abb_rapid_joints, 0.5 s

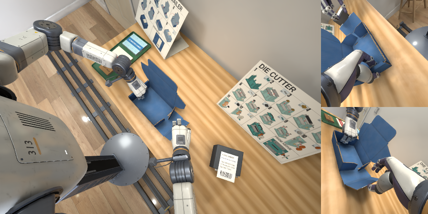R joints 30 70 -68 121 40 -18 18, 430 -179 120, 20 23 -95, 65 70 30, 47, tips 15 16 125, 24 78 125, 6 78 126, -10 40 66, -21 39 59. L joints 49 46 -84 103 73 -50 -36, 413 129 28, 0 17 -99, -3 99 17, 4, tips 16 -30 125, 22 -49 121, 7 -49 123, -10 -43 54, -22 -41 51. Torso joints 799. Base. Camera 345 -238 798, 15 28 -95, 77 -64 -7
T_ROB_R: MoveAbsJ [30.3,69.5,-67.5,121.1,39.9,-17.5,18.1], vmax, fine, tool0;
T_ROB_R: g_MoveTo 46.9;
T_ROB_R: Set_thumb [14.6,15.9,124.5];
T_ROB_R: Set_index [24.0,77.7,125.3];
T_ROB_R: Set_middle [6.0,77.9,125.8];
T_ROB_R: Set_ring [-10.2,40.2,66.0];
T_ROB_R: Set_little [-21.3,39.4,59.3];
T_ROB_L: MoveAbsJ [49.4,45.8,-84.3,102.5,72.8,-50.3,-36.1], vmax, fine, tool0;
T_ROB_L: g_MoveTo 3.5;
T_ROB_L: Set_thumb [15.6,-30.5,124.9];
T_ROB_L: Set_index [22.2,-48.9,121.1];
T_ROB_L: Set_middle [7.0,-49.0,122.8];
T_ROB_L: Set_ring [-10.4,-43.4,54.4];
T_ROB_L: Set_little [-22.0,-41.4,51.0];
Set_torso [799.1];
Set_base [0.0,0.0,0.0];

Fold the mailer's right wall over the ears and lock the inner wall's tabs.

T_ROB_R: MoveAbsJ [8.9,53.3,-47.0,125.7,5.9,-43.7,45.9], vmax, fine, tool0;
T_ROB_R: g_MoveTo 49.5;
T_ROB_R: Set_thumb [14.6,14.9,124.5];
T_ROB_R: Set_index [23.9,78.7,125.3];
T_ROB_R: Set_middle [5.9,78.1,125.8];
T_ROB_R: Set_ring [-10.2,40.2,65.7];
T_ROB_R: Set_little [-20.9,39.4,59.4];
T_ROB_L: MoveAbsJ [48.2,45.3,-84.5,100.4,74.4,-49.0,-38.1], vmax, fine, tool0;
T_ROB_L: g_MoveTo 0.0;
T_ROB_L: Set_thumb [19.3,-68.7,107.5];
T_ROB_L: Set_index [21.3,-44.4,118.9];
T_ROB_L: Set_middle [4.6,-38.2,116.6];
T_ROB_L: Set_ring [-10.7,-43.0,56.3];
T_ROB_L: Set_little [-21.4,-41.4,51.2];
Set_torso [798.1];
Set_base [0.1,0.0,0.0];
